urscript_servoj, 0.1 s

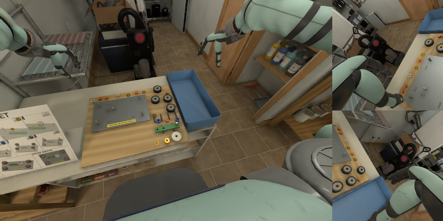R joints 69 87 -52 112 107 -73 47, 479 -291 379, 0 0 -100, 94 34 0, 81, tips 13 -10 103, 18 89 104, 3 90 105. L joints 64 61 -35 105 99 -99 61, 520 208 379, 0 0 -100, -94 34 0, 45, tips 13 -14 105, 18 -70 106, 4 -73 105. Torso joints 355. Base. Head -14 52. Camera 82 -19 656, 57 -15 -81, -24 -97 1
servoj([1.2094, 1.5240, -0.9159, 1.9586, 1.8742, -1.2826, 0.8125]) # right
rq_move(0) # right
set_thumb([0.013, -0.010, 0.103]) # right
set_index([0.018, 0.089, 0.104]) # right
set_middle([0.003, 0.090, 0.105]) # right
servoj([1.1102, 1.0604, -0.6038, 1.8362, 1.7347, -1.7321, 1.0708]) # left
rq_move(113) # left
set_thumb([0.013, -0.014, 0.105]) # left
set_index([0.018, -0.070, 0.106]) # left
set_middle([0.004, -0.073, 0.105]) # left
set_torso([0.355])
set_base([0.000, 0.000, 0.0000])
set_head([-0.2459, 0.9134])

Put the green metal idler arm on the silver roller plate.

servoj([1.1105, 1.0588, -0.6055, 1.8357, 1.7359, -1.7327, 1.0717]) # left
rq_move(65) # left
set_thumb([0.013, -0.003, 0.105]) # left
set_index([0.018, -0.076, 0.105]) # left
set_middle([0.003, -0.076, 0.105]) # left
set_base([0.000, 0.000, -0.0001])
